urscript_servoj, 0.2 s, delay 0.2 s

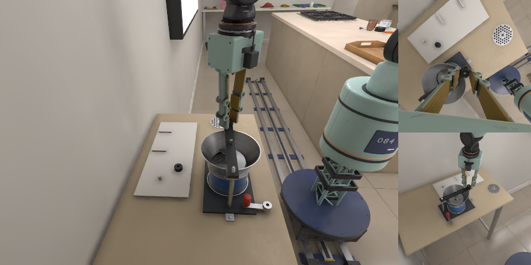R joints 69 31 110 0 38 -116, 282 -661 187, 0 -1 -100, -72 69 -1, 34. Torso joints 151. Camera 810 -715 527, -80 -6 -60, -6 100 -2
servoj([1.2078, 0.5419, 1.9197, 0.0027, 0.6711, -2.0172])
rq_move(206)
set_torso([0.151])

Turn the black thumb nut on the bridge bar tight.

servoj([1.2096, 0.5422, 1.9179, 0.0055, 0.6758, -2.6745])
